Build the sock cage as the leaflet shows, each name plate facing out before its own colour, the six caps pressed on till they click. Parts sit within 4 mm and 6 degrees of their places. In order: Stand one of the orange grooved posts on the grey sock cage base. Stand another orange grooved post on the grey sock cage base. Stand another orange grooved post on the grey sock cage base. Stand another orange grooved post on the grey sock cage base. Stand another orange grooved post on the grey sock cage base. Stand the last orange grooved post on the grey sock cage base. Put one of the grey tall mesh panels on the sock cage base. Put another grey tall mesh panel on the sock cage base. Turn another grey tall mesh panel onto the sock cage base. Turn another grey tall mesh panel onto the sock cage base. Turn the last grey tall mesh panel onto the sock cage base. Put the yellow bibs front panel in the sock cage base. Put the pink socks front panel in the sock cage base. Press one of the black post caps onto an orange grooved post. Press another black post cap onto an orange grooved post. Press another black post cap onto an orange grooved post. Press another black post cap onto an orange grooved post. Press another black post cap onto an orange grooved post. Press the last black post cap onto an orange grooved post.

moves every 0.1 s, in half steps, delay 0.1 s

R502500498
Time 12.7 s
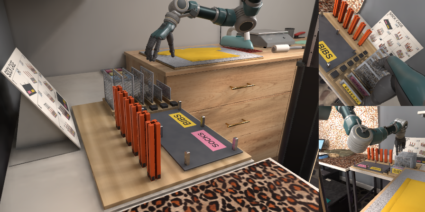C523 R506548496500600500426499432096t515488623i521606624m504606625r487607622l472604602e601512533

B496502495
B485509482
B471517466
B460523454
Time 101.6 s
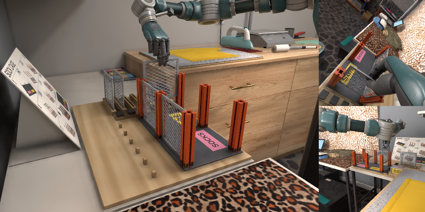C523 R504550456503600496543495410000t516542624i523555625m506554624r490543556l478542551e558507521

R504548499e501512496
R504530499
R504522499
R502510500
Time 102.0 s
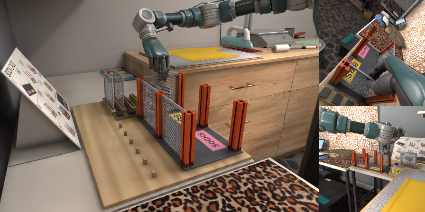C523 R504560456503600496543496410000t516542624i523555625m506554624r490543556l478542551e558509520

hold
hold
Rt504533483i496481491m499484491
R504494499t501512495i499493497m500494497
Rt500499500i499501500m500501500
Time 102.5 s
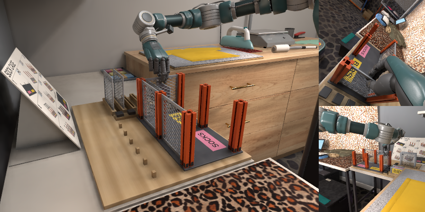C523 R504561456503600496543496410000t516542624i525554625m506554625r490543556l478542551e558509520

R502492500i499502500
R502480500t500499500i499502500m500502500
R502464500t500499500i499502500m500502500
R493448505t500494500i500505500m500505500r500499501l500499501
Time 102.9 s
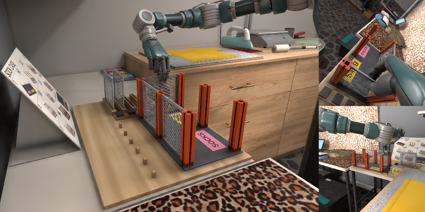C523 R504558456503600496543496410003t516539624i524557625m506557625r490543556l478542551e558508521

R483442510500502500500t500488500i500510500m500511500r500499502l501498503
R481458509500512500500i500508500m500509500r500498506l501498505
R485482508500524500500i500504500m500504500r500499504
R485496510500532500500r500497504
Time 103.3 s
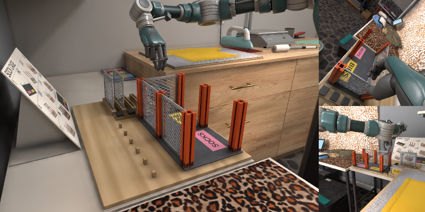C523 R500548458503600496537495407023t515528624i523566625m506567625r490541560l479539555e558505521

R484498512500536500500r500498503l500500502
R480498513500536502500r500499503
R474498516502536502500r500500502l500500502e506490517
R470498516502536500500r500500502
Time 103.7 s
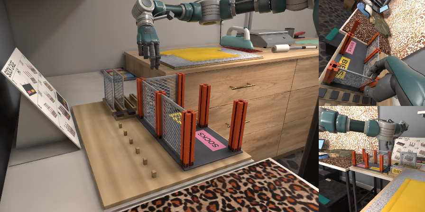C523 R495548461501600496512496401024t515527624i524566625m506566625r490539564l478539557e560504526

R468496517500536500500r500501502l500500502
R470496516500536502500
R470496518500536502500
R470496518500536502500
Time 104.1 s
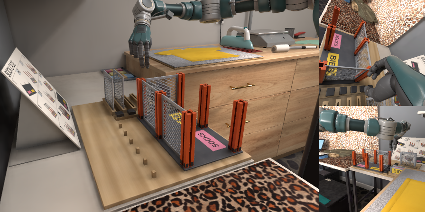C523 R488548465500600496484496401024t515527624i524566625m506566625r490540566l478539559e561503529

R470498516500536502500
R470498516500534502500
R470498516500536502500
R470496516502536500500
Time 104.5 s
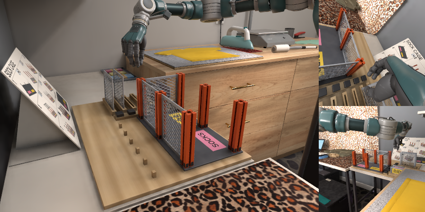C523 R480547469499600496459496409024t515527624i524566625m506566625r490540566l478539560e562503530

R470496516502536500500
R470496516500536502500
R470496518500536502500
R470496518500536502500
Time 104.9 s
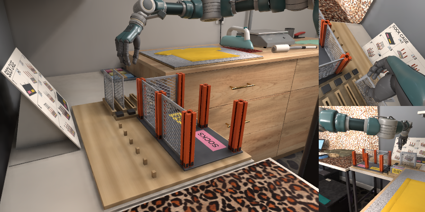C523 R473547472498600497435496424024t515527624i524566625m506566625r490540566l478539560e562502530

R472498514500536502500e491488491
R477498511502534502500e495492493
R485496510502534502500e497496496
R491498505500536500500
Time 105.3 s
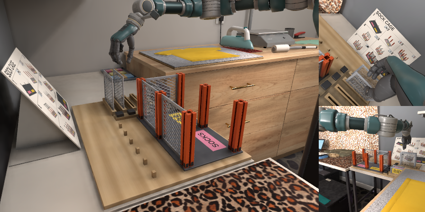C523 R467547476496600498418496444024t515527624i524566625m506566625r490540566l478539560e561500529

R491500505500534500500
R483512510500522500500
R474522514500510502500
R477532511
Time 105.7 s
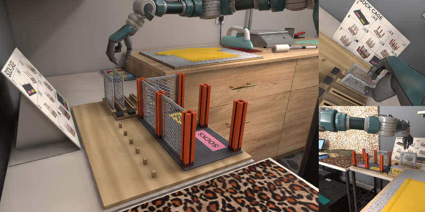C523 R463549478496600499408496461024t515527624i524566625m506566625r490540566l478539560e560501527

R491532505502502500500
R500518502
hold
R504498499
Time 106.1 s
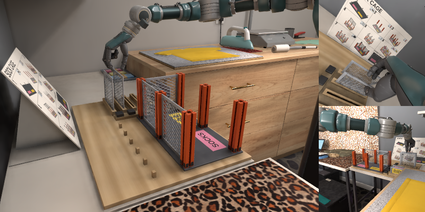C523 R460554479496600499407496463024t515527624i524566625m506566625r490540566l478539560e559502525

hold
R504500499t500503500i500497500m500498500
R504512499498498502500t500505500i500495500m500496500
R504526499i500495500m500496500
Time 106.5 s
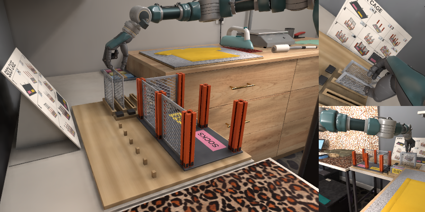C523 R460555479496600499407496462021t516528624i524565625m506565625r490540566l478539560e559503525

R504534499498500500500t499504500i500495500m500496500
R504530497t499504500i500495500m500496500
R506518497t500504500i500495500m500496500
Rt500504500i500494500m500496500
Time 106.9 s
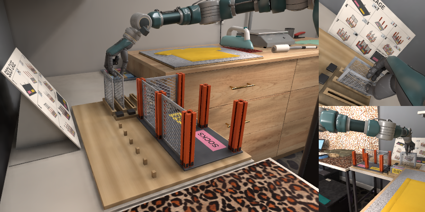C523 R460562479496600498408496462010t515534624i524558626m506560625r490540566l478539560e559505524

Rt500505500i500494500m500496500
Rt500505500i500495500m500496500
Rt500503500i500498499m500496500
R502498500t500500499m500495500
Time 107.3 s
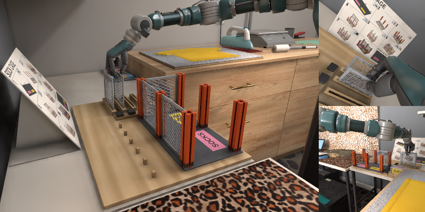C523 R460562479496600498408495462002t515537625i524553626m506555625r490540566l478539560e559505524

Rt501511496i498493497m500497498
Rt503529487i496485494m499490493r500500497l501500498
R504496499t506544475i494478490m498483488
R504482501t507546471i493476487m498480487r500500497l501501497
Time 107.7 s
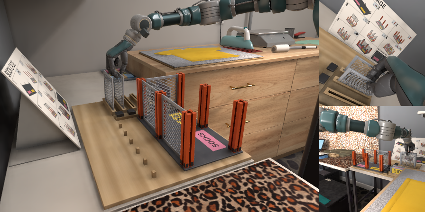C523 R460562479496600498408495462000t515539624i524552626m506553624r490540565l479539559e559505524

R506464501502500500500i493475487r500500497
R508444497r500500497l501500498
R509426493502500498500r500500497l500500498
R510408486r500500497l500500498e494462499
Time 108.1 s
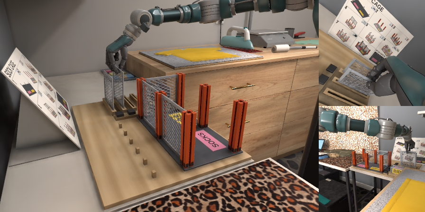C523 R461553479496600499408496462000t515540624i524551626m507553624r490540561l479540556e559502526

R512398482502500498500
R513394480502500498500r500501497l500501498
R517396475502500498500
R528406466502500498500
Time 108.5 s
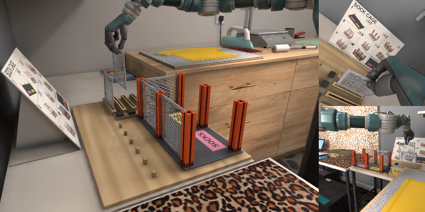C523 R463532475498600500407498462000t514540624i524551626m507553624r490541558l479541553e558493525

R539420460502498498500r499501499l500501498
R539444462502492498500
R534468469500484498500
R531484474498474500500t508544472r500502499
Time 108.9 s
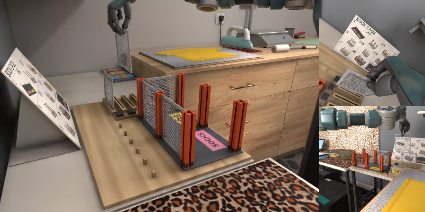C523 R470517468499600501409499458000t514540624i524551626m507553624r490542557l478542551e557490524

R531488476498466502500
R531490476498464502500
R534492471498464502500
R538496467498464500500
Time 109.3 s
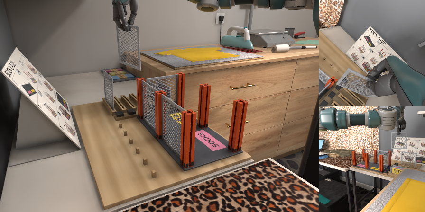C523 R476515462498600500422498437000t515540624i524551626m507553624r490543556l478542551e558491526

R543498464500464500500e500502500
R547498459500464502500e500500500
R551496459498464502500e500504500
R551498459498464500500e500504498
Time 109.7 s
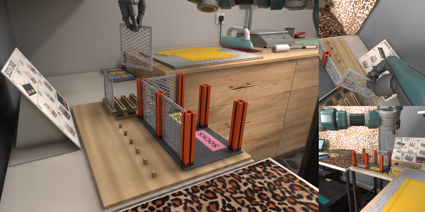C523 R485515454497600499442497419000t515540624i524551626m507553624r490543556l478542551e558491526

R551498459498464500500
R551498457498464502500
R551498457498464502500
R551496457498464500500
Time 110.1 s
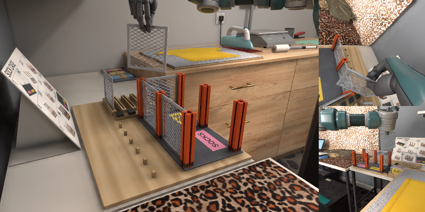C523 R495515445496600497466496406000t515540624i524551626m507553624r490543556l478542551e558492525

R551498457498464500500
R551498457498464502500
R551496457498464502500
R549496457500464500500
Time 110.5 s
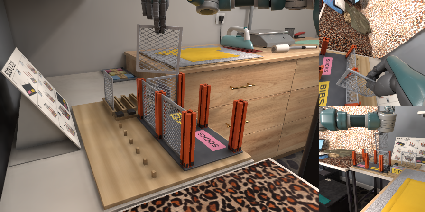C523 R506514435496600494493494400000t515540624i524551626m507553624r490543556l478542551e556494521

R547500459500464500500
R538500469498464502500
R527498478498466502500e490502473
R520496485498466500500e493496477
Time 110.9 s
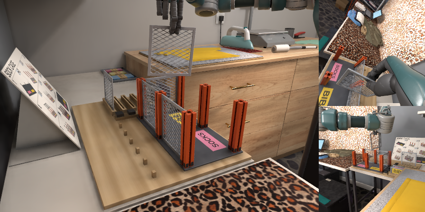C523 R514515428496600493521494402000t515540624i524551626m507553624r490543556l478542551e554495514

R518498485498470500500e493498477
R527504478500482502500
R536510469
R533516473
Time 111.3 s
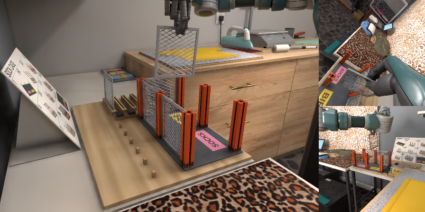C523 R519515423497600492538494408000t515540624i524551626m507553624r490543556l478542551e552495511

R522522483
R511516492
hold
hold
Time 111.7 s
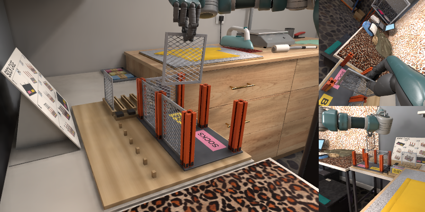C523 R523519420497600492537494407000t515540624i524551626m507553624r490543556l478542551e553497511

hold
R504500499500502498500
R502504500501506494500
R502508500503508494500
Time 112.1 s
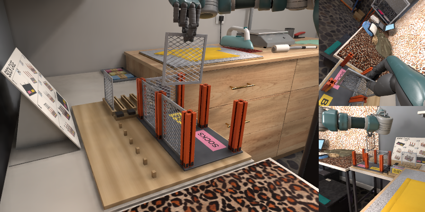C523 R523519420498600492536493407000t515540624i524551626m507553624r490543556l478542551e553497511

R502510500
R504510499
R506508501t509544472
R508504503
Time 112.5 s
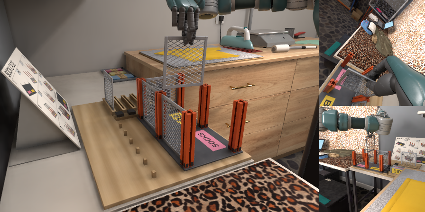C523 R523522420500600494533494406000t515540624i524551626m507553624r490543556l478542551e553498511

R508502501
R504506499
R502510500
R502510500
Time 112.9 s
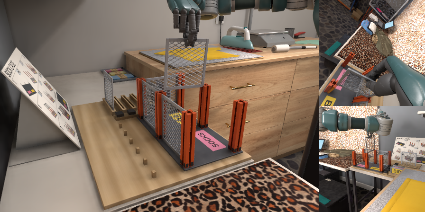C523 R523523421500600493533494406000t515540624i524552626m507553624r490543556l478542551e553499512

R504506499
hold
hold
hold
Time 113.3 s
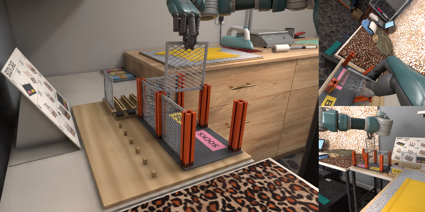C523 R523525421500600494533494406000t515540624i524552626m507553624r490543556l478542551e553499512

R497510496501500496500
R493522495503500494500
R493538493505500493500
R495550493505498495500
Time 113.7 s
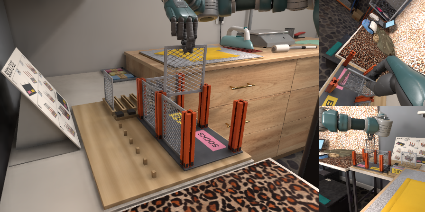C523 R522530420504600496533494406000t515540624i524552626m507553624r490543556l478542551e553501509

R499568496
R502582498e506528501
R504588499500500500500e506530501
R504584499e508532501
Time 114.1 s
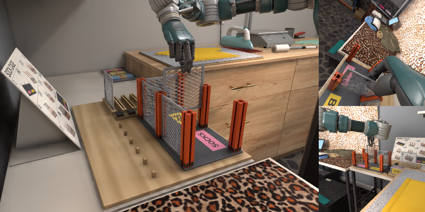C523 R521547419506600497534496406000t515540624i524552626m507553624r490543556l478542551e554507509

R504568499
R502548500
R502532500
R504520499
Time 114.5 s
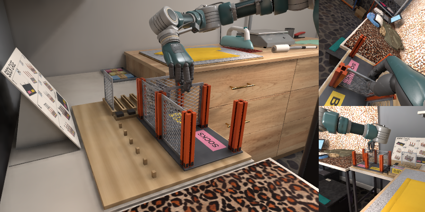C523 R521559419506600497534495406000t515540624i524552626m507553624r490543556l478542551e555512508

R502508500
R502502500
hold
hold
